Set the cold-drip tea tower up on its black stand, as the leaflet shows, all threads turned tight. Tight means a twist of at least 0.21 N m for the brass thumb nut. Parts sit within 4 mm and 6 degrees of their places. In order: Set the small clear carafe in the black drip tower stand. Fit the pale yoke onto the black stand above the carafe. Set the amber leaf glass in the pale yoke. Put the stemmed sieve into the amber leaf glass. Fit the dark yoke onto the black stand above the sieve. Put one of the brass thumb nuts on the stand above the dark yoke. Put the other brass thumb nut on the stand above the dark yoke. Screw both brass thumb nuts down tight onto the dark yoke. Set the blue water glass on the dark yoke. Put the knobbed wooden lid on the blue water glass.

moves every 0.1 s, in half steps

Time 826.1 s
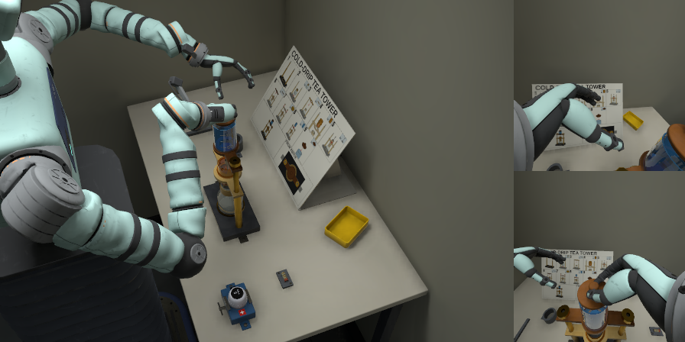C548 R477715485496572569600501505005t513527605i513552605m505538553e460724391 L483722515539565434414500449077t513505604i518416605m503416605e378693562

R499500497503500499500
R499504494506500499500
R499506494506500499500
R499504494
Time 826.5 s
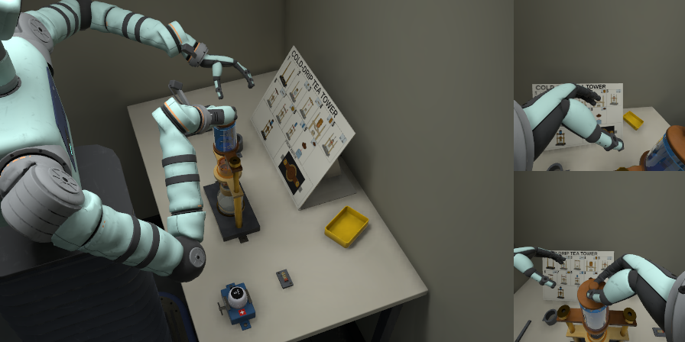C548 R477717485497570571600500505005t513527605i513552605m505538553e460725389 L483722515539565434414500449077t513505604i518416605m503416605e378693562

R500504496
R499504497
R497504498
R497504498
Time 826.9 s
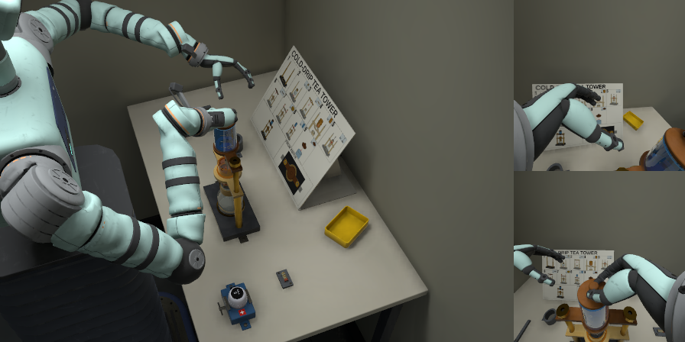C548 R477718485497570571600500505005t513527605i513552605m505538553e459725388 L483722515539565434414500449077t513505604i518416605m503416605e378693562

hold
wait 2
Rt501509497i501493498
hold
hold
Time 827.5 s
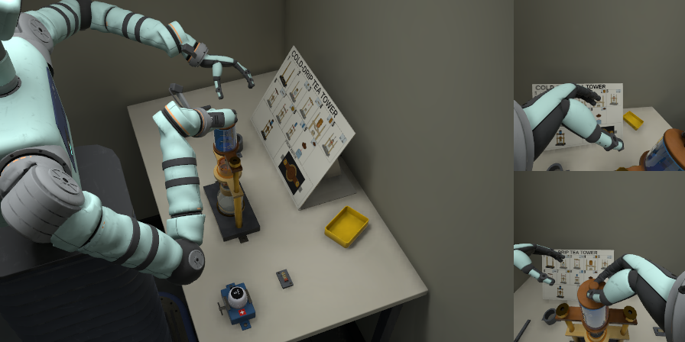C548 R477719485497570571600500505005t513527605i513552605m505538553e459726388 L483722515539565434414500449077t513505604i518416605m503416605e378693562

hold
R498500496
R498502496
R499502497498500499500
